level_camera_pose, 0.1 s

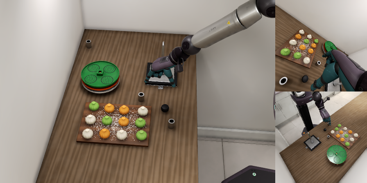R 89 1133 1192, 1 100 0, -97 1 24, 72, tips 15 -12 123, 15 106 124, 6 43 74, -10 40 66, -21 39 60. Base. Camera 1309, 0 71 71, 100 0 0
R522783548501600500403501524072t500500500i500500500m500500500r500500500l500500500 B500500500

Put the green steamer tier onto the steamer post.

R513785541500600500403500524071
